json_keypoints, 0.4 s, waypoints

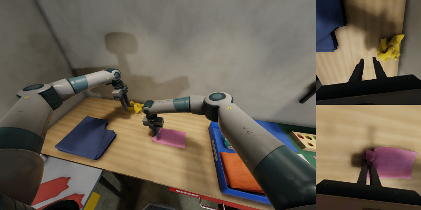R 568 95 18, -1 -16 -99, -11 -98 16, 10. L 702 351 141, 0 -14 -99, 100 0 0, 34. Base. Camera 140 17 677, 75 12 -65, 16 -99 0
{"right": {"points": [569.4, 114.0, 135.9, 570.0, 109.2, 15.1, 566.7, 80.0, 19.9]}, "left": {"points": [701.6, 367.5, 259.5, 728.5, 350.6, 140.7, 674.6, 350.6, 140.7]}, "base": [0.0, 0.0, 0.000]}

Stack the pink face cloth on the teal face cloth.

{"right": {"points": [569.7, 109.3, 149.6, 569.8, 101.8, 29.2, 567.2, 77.2, 33.3]}, "left": {"points": [701.8, 367.6, 259.4, 728.6, 350.7, 140.5, 674.8, 350.7, 140.6]}, "base": [0.0, 0.1, 0.000]}
